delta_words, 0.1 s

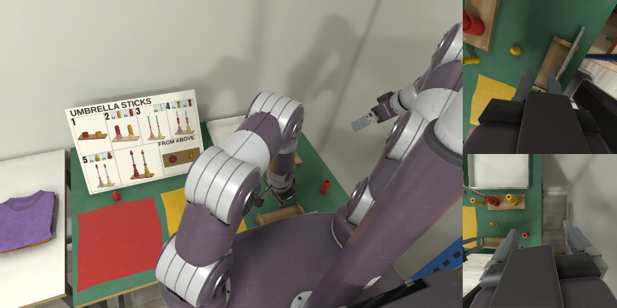R 465 629 742, -24 87 43, 87 0 49, 94. L 195 821 574, 16 96 25, 53 13 -84, 34. Base. Camera 1680, 4 74 68, 100 -5 0

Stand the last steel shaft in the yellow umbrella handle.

R right 0 L right 5 down 5 near 22 tipnear 6 cw 6 tipleft 5 B500500500
